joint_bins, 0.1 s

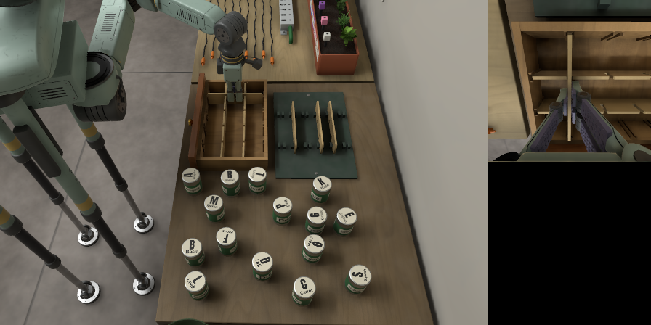R joints -80 105 83 126 74 87 -34, 593 98 52, 0 0 -100, -22 -98 0, 4. Torso joints 561. Base. Camera 481 -780 930, 8 57 -82, 98 -19 -3

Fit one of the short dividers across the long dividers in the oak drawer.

128 128 129 128 129 127 127 0 128 128 128 128
